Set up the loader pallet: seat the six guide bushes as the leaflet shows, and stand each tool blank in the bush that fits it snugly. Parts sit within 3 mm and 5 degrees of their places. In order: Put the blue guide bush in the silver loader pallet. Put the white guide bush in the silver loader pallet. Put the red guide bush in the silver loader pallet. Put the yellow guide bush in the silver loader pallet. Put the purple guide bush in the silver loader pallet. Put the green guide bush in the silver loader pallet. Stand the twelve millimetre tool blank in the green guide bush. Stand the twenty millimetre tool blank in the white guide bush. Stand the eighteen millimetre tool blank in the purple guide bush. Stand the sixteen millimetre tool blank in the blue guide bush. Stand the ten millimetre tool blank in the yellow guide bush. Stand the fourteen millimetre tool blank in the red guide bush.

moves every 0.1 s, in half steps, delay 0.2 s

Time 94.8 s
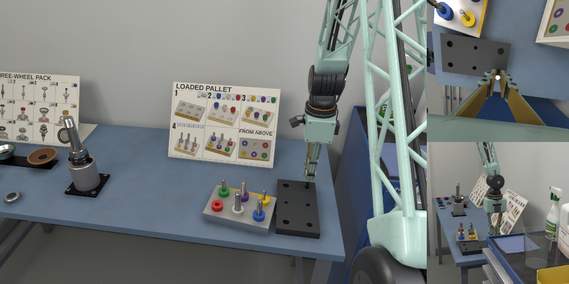C534 R574680465501600500517500599013e568487419

R469404492
R442414483
R417430477
R399450471
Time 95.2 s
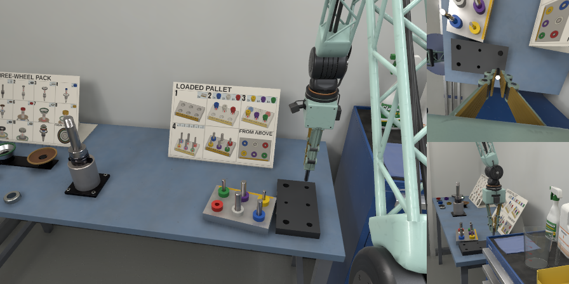C534 R570663464501600501517499598013e562472407

R392460466
R390472466
R388482465
R386490467
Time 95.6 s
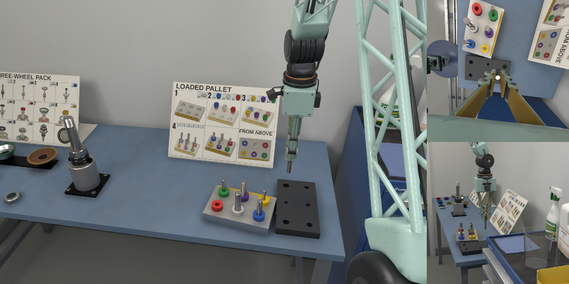C534 R546652456502600501517499598013e547464399

R384496465
R384506465
R386516465
R390528468
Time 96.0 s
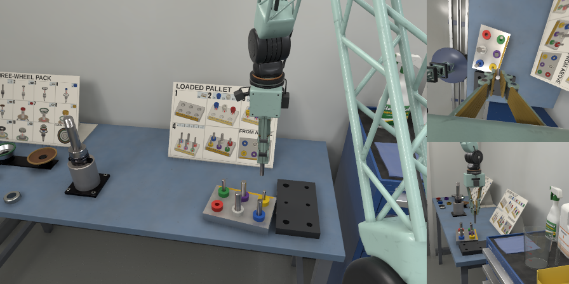C534 R523651449502600500517499598013e532462395

R396540469
R413556474
R435568480
R462564487
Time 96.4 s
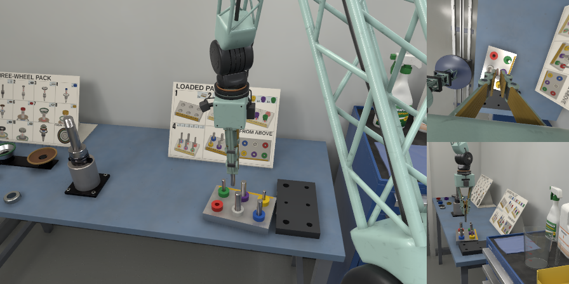C534 R502659442503600500517500599013e516467396

R483548493
R494526497
hold
hold
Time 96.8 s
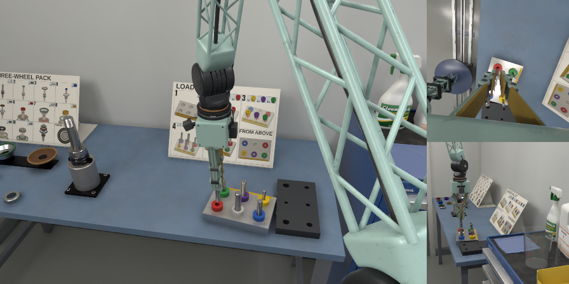C534 R496669441501600500517500599013e511474402

hold
hold
R500504500
R502508500
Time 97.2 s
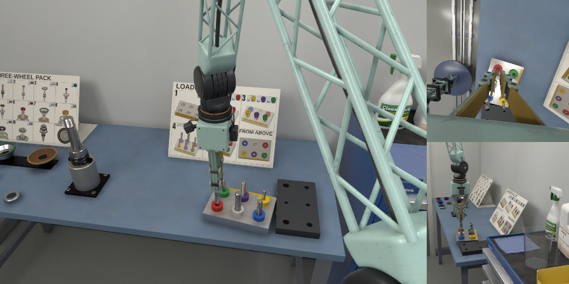C534 R496670441500600500517500599013e511475402

R502510500
R500510498
R500512500
R500512500
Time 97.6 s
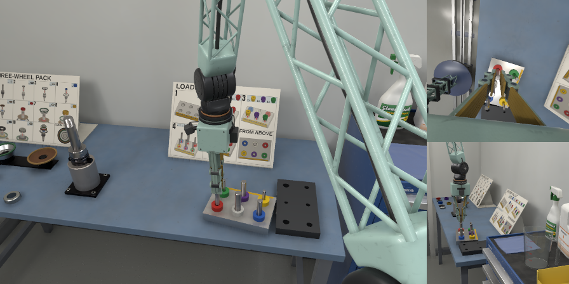C534 R496672441500600500517500598013e511476403

R500512500
R500510500
R500510500
R500510500
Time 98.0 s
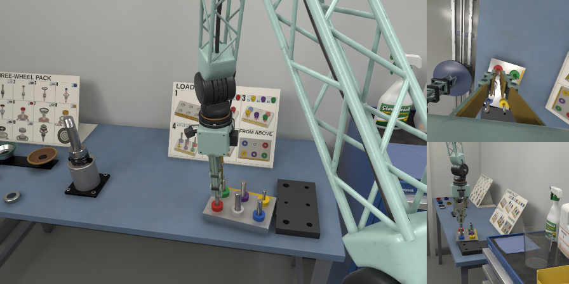C534 R496674441500600499517500599013e510478405

R500512500
R500512500
R500512500
R500510500
